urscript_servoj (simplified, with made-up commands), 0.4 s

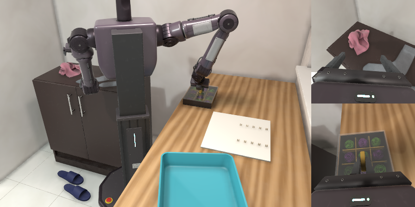R joints 45 117 -131 133 37 -28 -95, 208 -473 71, 56 -31 -77, -50 -87 -1, 13. L joints 12 -1 7 119 39 -79 -49, 571 344 248, 73 18 -66, 8 -98 -18, 110. Torso joints 751. Base. Camera -1262 45 809, 87 -13 -48, -16 -99 -2
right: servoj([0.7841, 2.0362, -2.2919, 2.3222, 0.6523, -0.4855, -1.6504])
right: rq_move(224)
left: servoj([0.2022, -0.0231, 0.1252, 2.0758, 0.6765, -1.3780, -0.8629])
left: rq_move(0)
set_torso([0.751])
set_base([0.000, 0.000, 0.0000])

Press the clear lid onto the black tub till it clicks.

right: servoj([0.7536, 2.0043, -2.2918, 2.3208, 0.7032, -0.5023, -1.6633])
right: rq_move(255)
left: servoj([0.2025, -0.0242, 0.1269, 2.0761, 0.6756, -1.3781, -0.8639])
set_base([0.000, 0.000, -0.0005])
